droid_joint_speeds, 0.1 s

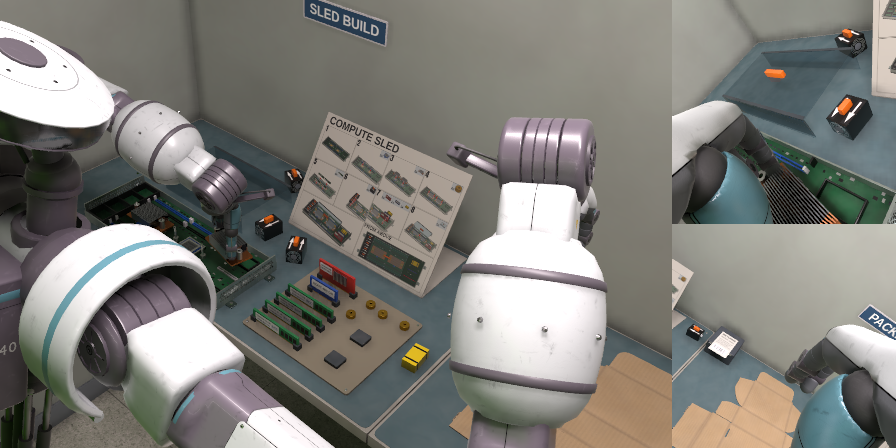R joints 2 81 62 119 90 -103 21, 429 -545 530, 0 0 -100, 100 0 0, 119, tips 21 -14 152, 30 130 154, 6 130 155. L joints 102 49 -108 130 52 -105 142, 537 217 99, 0 0 -100, -52 -85 0, 51, tips 21 -9 153, 21 -104 155, 9 -56 78. Torso joints 528. Base. Camera -291 -811 1133, 61 52 -60, 66 -75 2

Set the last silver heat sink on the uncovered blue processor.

[0.00, 0.00, -0.01, -0.01, 0.00, 0.01, -0.01, 0.00, 0.000, 0.000, 0.000, 0.000, 0.000, 0.000, 0.000, 0.000, 0.000, 0.07, 0.49, -0.08, 0.07, -0.11, 0.12, -0.16, 0.70, 0.000, 0.000, 0.000, 0.000, 0.000, 0.000, 0.000, 0.000, 0.000, 0.000, 0.000, 0.000, 0.00]
